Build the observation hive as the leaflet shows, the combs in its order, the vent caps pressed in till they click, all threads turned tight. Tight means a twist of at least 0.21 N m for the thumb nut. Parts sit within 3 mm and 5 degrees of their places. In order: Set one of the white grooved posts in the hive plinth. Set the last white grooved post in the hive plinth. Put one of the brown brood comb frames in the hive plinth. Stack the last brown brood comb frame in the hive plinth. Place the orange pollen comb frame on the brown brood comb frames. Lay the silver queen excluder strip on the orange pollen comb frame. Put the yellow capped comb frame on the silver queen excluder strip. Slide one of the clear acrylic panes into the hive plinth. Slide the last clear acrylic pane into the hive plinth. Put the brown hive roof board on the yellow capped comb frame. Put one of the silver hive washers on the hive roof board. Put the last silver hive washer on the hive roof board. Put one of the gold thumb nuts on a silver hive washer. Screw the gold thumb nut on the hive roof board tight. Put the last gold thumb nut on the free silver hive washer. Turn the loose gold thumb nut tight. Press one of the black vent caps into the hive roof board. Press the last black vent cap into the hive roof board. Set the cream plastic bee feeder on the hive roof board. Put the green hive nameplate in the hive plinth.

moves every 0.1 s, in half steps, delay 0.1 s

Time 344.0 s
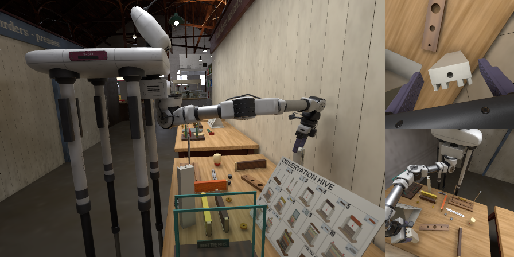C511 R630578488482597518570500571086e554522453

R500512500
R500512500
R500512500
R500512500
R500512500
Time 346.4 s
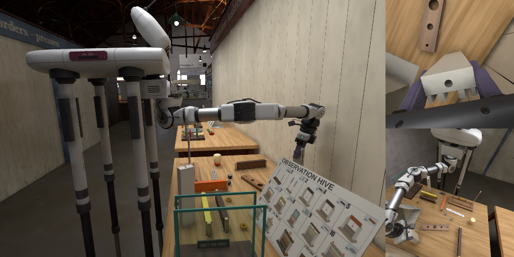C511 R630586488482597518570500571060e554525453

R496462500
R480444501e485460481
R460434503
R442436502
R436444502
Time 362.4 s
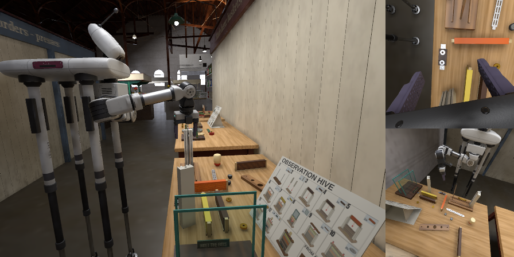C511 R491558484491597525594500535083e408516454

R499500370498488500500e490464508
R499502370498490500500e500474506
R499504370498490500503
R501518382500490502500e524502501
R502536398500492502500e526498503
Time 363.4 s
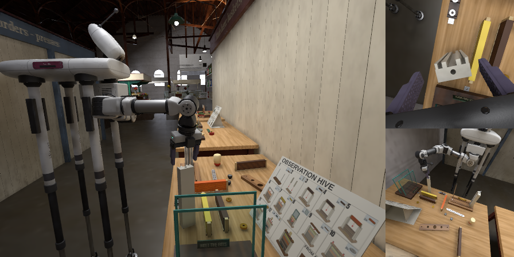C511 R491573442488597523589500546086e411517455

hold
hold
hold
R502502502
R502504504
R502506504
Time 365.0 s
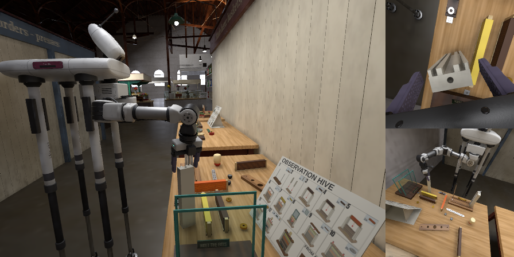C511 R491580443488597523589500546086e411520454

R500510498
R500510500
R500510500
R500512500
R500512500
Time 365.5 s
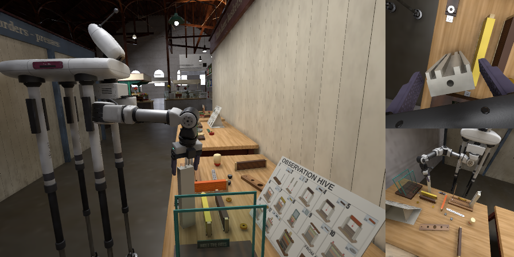C511 R491582443488597523589500546086e411521454

R500512500
R500510500
R500510500
R500512500
R500510500
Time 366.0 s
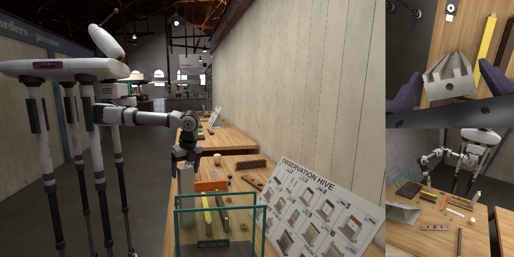C511 R491586443488597523589500546086e411523454

hold
hold
R500500500500500500460
R500500500500500500460
R500500500500500500460
R500500500500500500462
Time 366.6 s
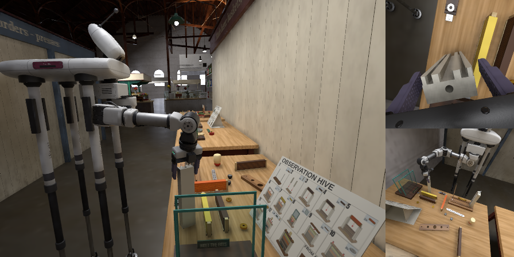C511 R491586443488597523589500546071e411524454

hold
hold
hold
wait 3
R500476500
R500448500
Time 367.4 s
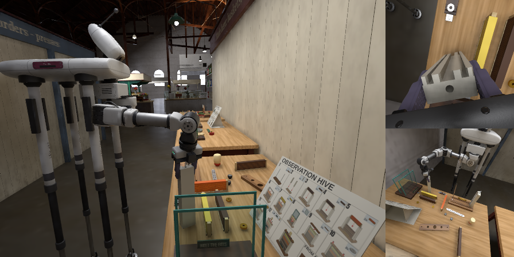C511 R491585443488597523589500546060e411523454

R500416500
R500396502
R502388510500502500500
R501388524500504500500
R502392548500508500500
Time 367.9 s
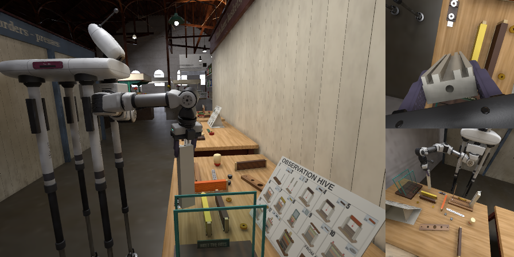C511 R491558445488597523590500545060e412510456

R503400570502510500500
R504412590502514500500e487444518
R504422602502516500500e485444519
R504426610502518500500e494470512
R506428612502518500500e504488506
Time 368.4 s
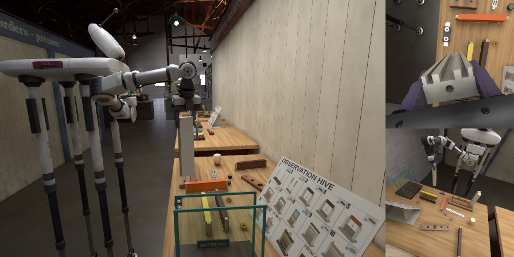C511 R492535469491596525595500532060e409497460

R506428610502518500500e514496503
R506426610504516500500e524498503
R506426610504516500500e534498505
R506428610502518500500e540494510
R506430606502518500500e544490512
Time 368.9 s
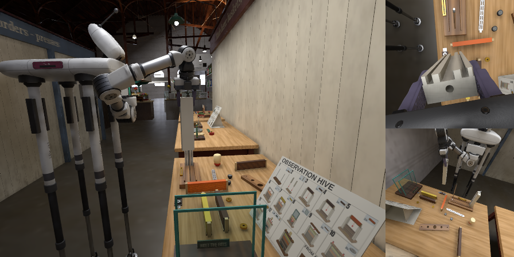C511 R494515499495596527599500517060e416495462

R504434600502516500500e547486516
R505442586502512500500e541488516
R503454570502510500500e539490516
R502466550502508500500e528490513
R503476534502506500500
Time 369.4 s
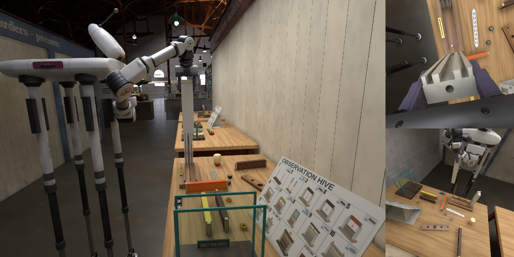C511 R494502519498596528600500506060e426492465

R501486518
hold
hold
hold
R500504512
R499506526
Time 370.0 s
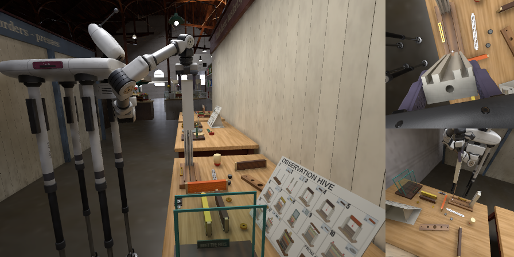C511 R495500523499596529600500504060e428491467

R499510530
R497512526500498498500
R497514514
R500512504
hold
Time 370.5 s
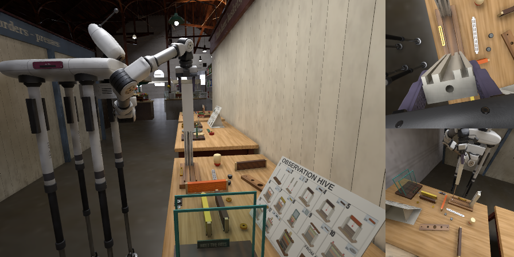C511 R494503529499596529600500505060e429491467

R500502500
hold
hold
hold
R500502500500500502500
R500506500
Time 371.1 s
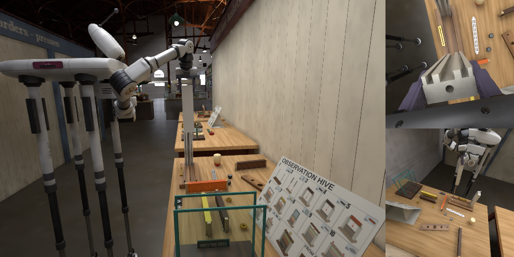C511 R494505529498596529600500505060e429492467

R500508500500500502500
R498508500
R498508500
R500508498
R500510498
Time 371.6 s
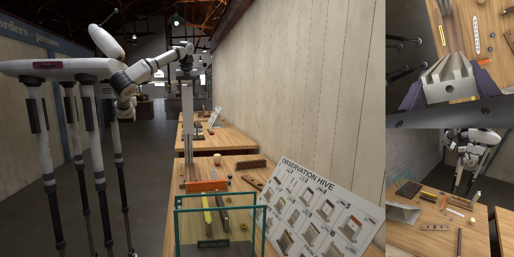C511 R494507529498596529600501505060e429493466

R500510498
R500510498
R500510500
R498510500
R498510500
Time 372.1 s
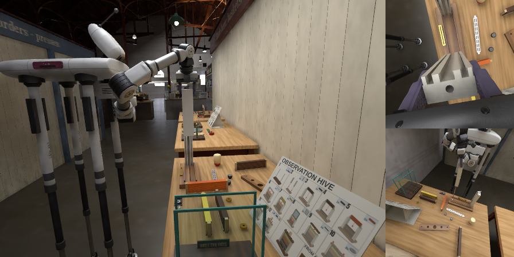C511 R494510529498596529600501505060e429495465

R500510498
R500498500
hold
hold
hold
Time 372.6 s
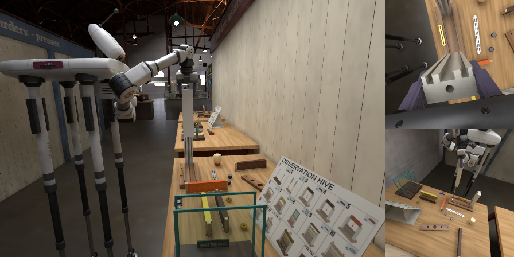C511 R494511529498596529600501505060e429495465

hold
hold
R500500498
hold
R500502498
hold
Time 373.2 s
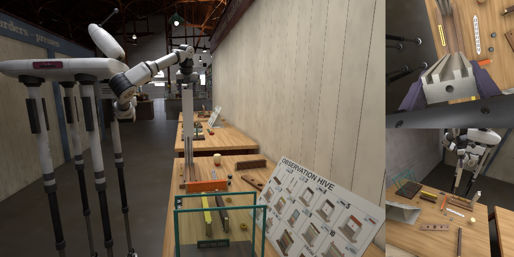C511 R494511529498595530600501505060e429495465

R500498500
hold
hold
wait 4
R500500498
hold
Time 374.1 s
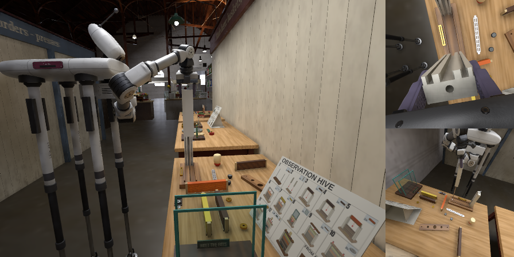C511 R494511529498596529600501505060e429495465

R500500498
R500500498
hold
R500500500
R500500502
R498500502
hold
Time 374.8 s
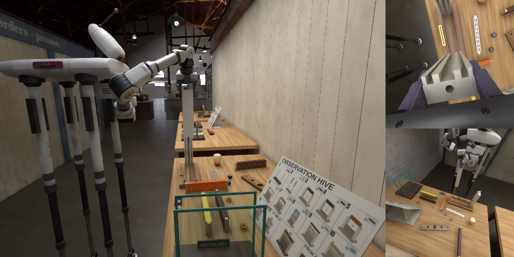C511 R494511529498596529600501505060e429495465

R496498498
hold
R498498496
hold
R502500496
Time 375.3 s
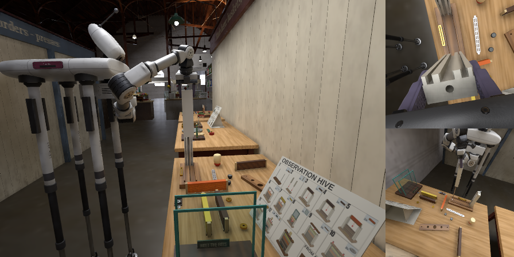C511 R494511529498595530600500505060e429496465

R502500498
R502500500
hold
R498500500
R498504500
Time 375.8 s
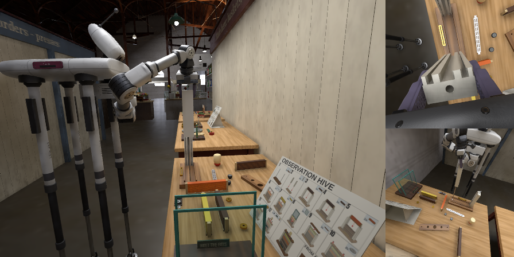C511 R494511529498595530600501505060e429496465

R498508500
R500506500
hold
R500500500
hold
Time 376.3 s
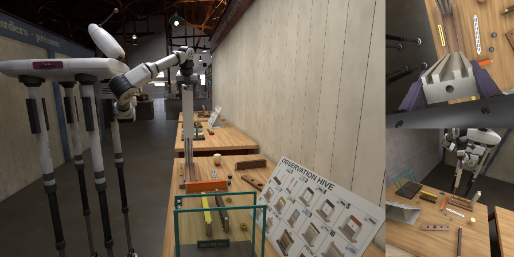C511 R494513529498596529600501505060e429496465

hold
R500506506496500500500
R500516512492500500500
R500530512492500500500
R500542506
R500562502
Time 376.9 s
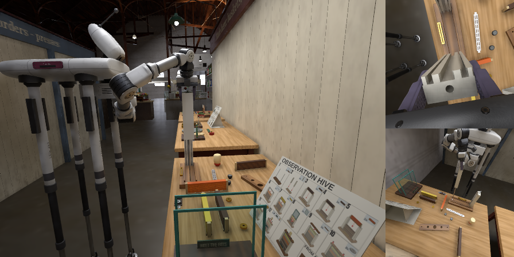C511 R494518531498597525600501505060e430497464

R500578500
R500586500e491538482
R500586502e491536484
R498586500e493542484
R498588500e495542486
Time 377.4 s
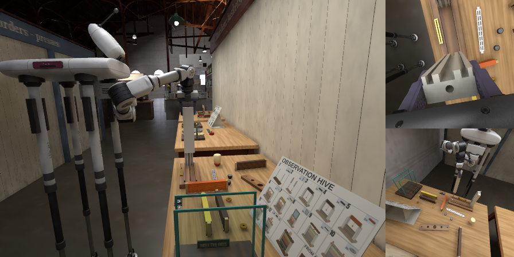C511 R494540531498597525600501505060e428508460

R500590500e494540488
R500588500
R500586502500500500500
R498586500
R498576500
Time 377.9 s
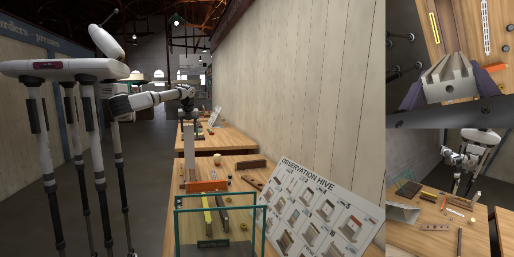C511 R494562531498597525600501505060e427517458

R498562500
R500544500
R500530500
R500520500
R500514500
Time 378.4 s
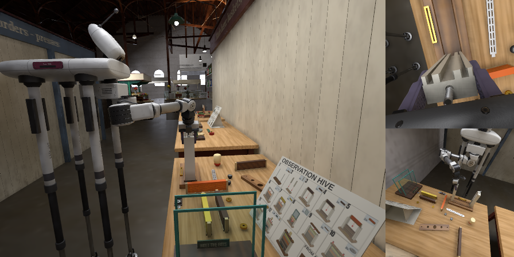C511 R494577531498597525600501505060e427524456

R500508500
hold
hold
R500498500
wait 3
R500500500500500500520
hold
hold
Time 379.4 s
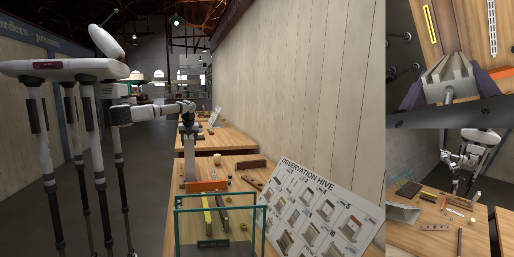C511 R494579531498597525600501505060e428525456

hold
hold
hold
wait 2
R500478500
R500452498
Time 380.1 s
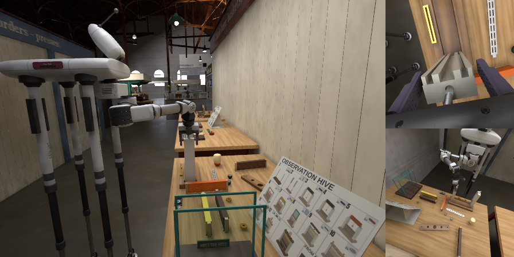C511 R494579531498597525600501505080e428525456

R502426492
R509418480498500500496
R524458447494500500500
R539514413492500500492
R546552396492502500500
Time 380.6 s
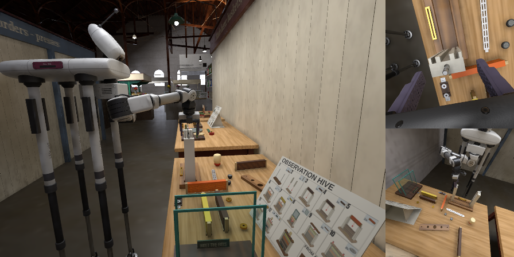C511 R497564526499597523600500505080e426518457

R546566394490500500497
R546570396488500500500
R546570398488500500496
R546572398490500500500
R546572396490500498497
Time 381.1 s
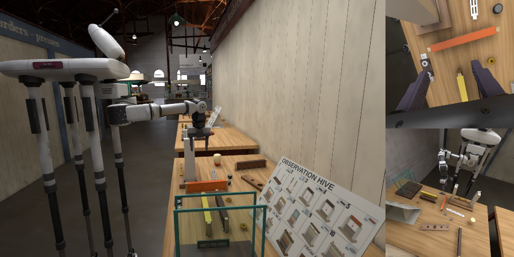C511 R510582495499599514600501504065e427527456

R546570396488500498500
R544570396488500500496
R546570398488500500500
R546572398488500498497
R544572404488500498500
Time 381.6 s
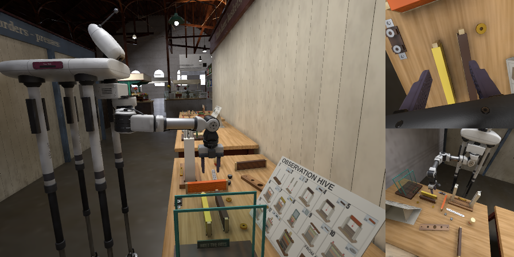C511 R521598470499600507600501504058e432533458

R535574417490500500500
R524574447
R511574474496500498500
R504560492
R502542498
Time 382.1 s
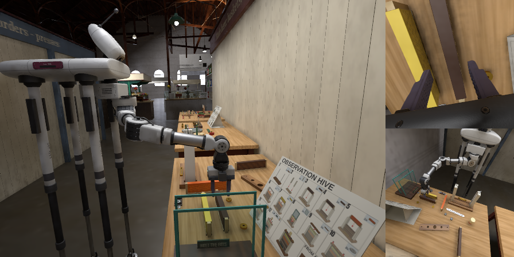C511 R529619452500600501600500504055e441544462

R502522502
hold
R500500500
hold
hold
R502502498
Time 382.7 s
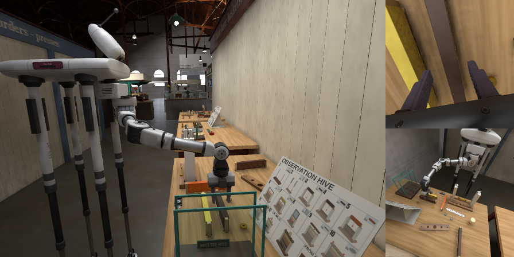C511 R529623452500600500600500504055e442545462

R502506498
R502508500
R502508500
R502508500
R502510500
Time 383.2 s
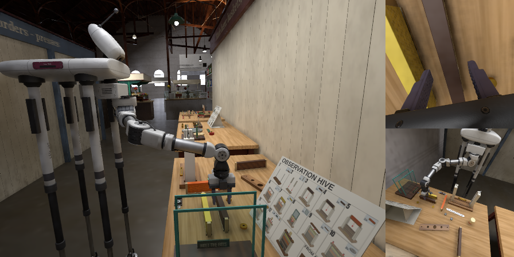C511 R530625452500600500600500504055e442546463

R500512500
R500512500
R500512498
R500510498
R500510500
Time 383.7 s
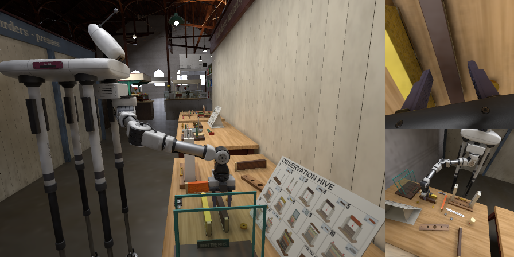C511 R530628452500600500600500504055e443548463

R500510500
R500508500
hold
hold
R500500502500500500460
R500500502500500500460
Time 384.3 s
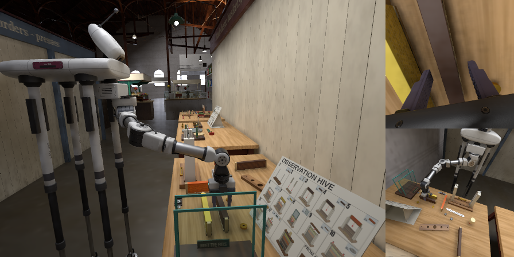C511 R530630452500600500600500504055e443548464

R500500500500500500460
hold
R500498500500500500460
hold
hold
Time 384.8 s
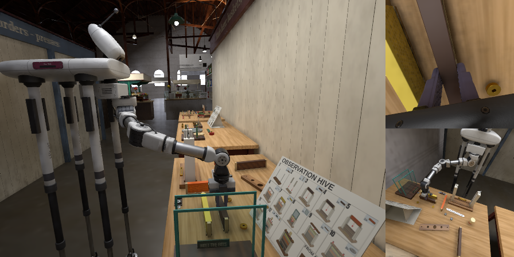C511 R530630452500600500600500504024e443548464

hold
R500500500
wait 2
R500478500
R500452500
R500422498
R500404498
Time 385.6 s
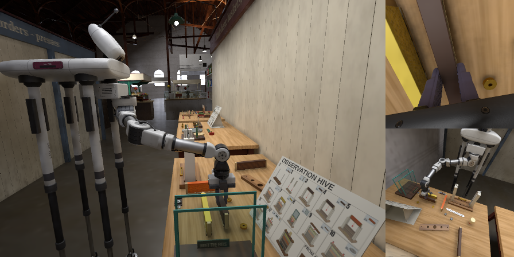C511 R530623452500600500600500504023e443546463

R500388500
R500382502
R500384500
R500394500
R500410500
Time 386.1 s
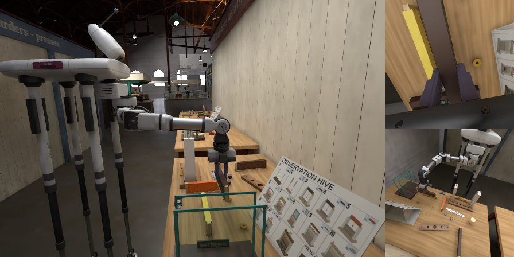C511 R530590452500600500600500504023e440528461

R500426500
R500446498
R500464500
R500482500
hold
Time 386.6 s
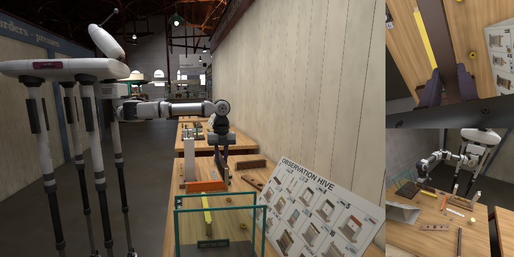C511 R530577452500600500600500504023e440521461

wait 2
B500501500
B500505500
B500512500
R500498502 B500518500
B500524500
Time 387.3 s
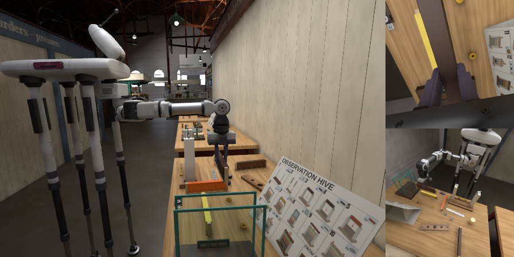C511 R530577454500600500600500504023e440521464

B500528500
B500533500
B500536501
B500539501
B500540500
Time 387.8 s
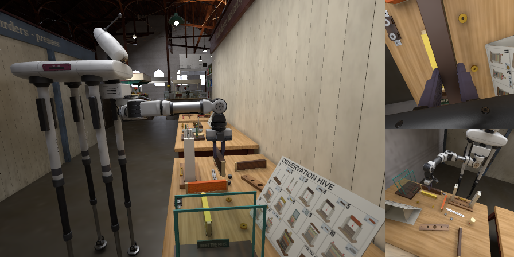C511 R529577470500600500600500504023e439521480

B500541500
B500541500
B500541500
B500539500
B500536501
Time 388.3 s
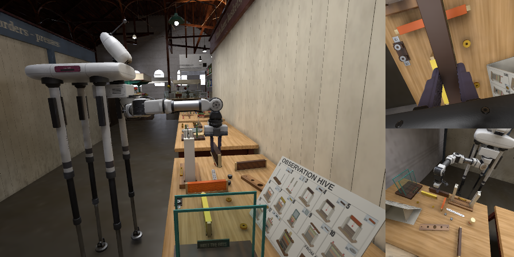C511 R529577492500600500600500504023e439521502

B500532501
B500528500
B500523500
B500518500
B500512500
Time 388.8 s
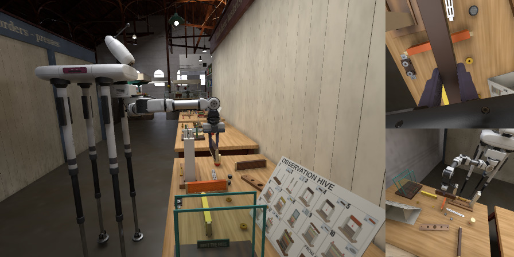C511 R528577510500600500600500505023e438521521

hold
hold
hold
hold
hold
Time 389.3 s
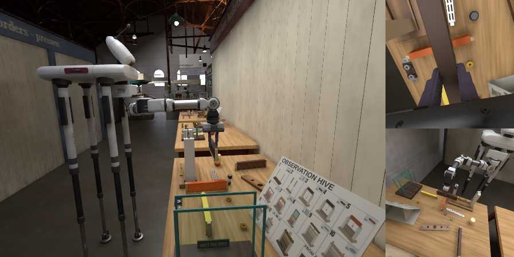C511 R528577512500600500600500504023e438521522

hold
hold
R500476500
R500446500
R498418500
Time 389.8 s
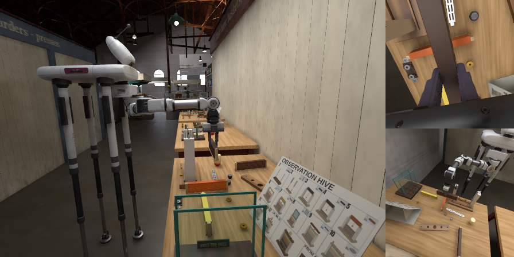C511 R528574512500600500600500505023e438518522

R494402504
R474398511
R447404522502500500500
R415430532504500500500
R394456544506500502500
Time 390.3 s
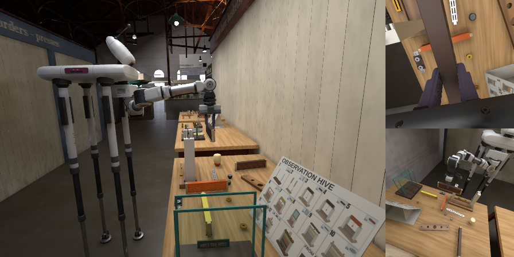C511 R520549516501600500600499505023e428506521

R382472549506500502500
R380476549506500502500
R382480549506500502500
R392490546506500502500
R427522531
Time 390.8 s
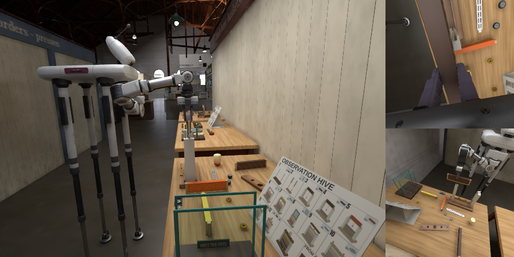C511 R489542528500600504600500505023e399503518

R461550516504500500500
R486554507
R494540502
R498520502
R500508502
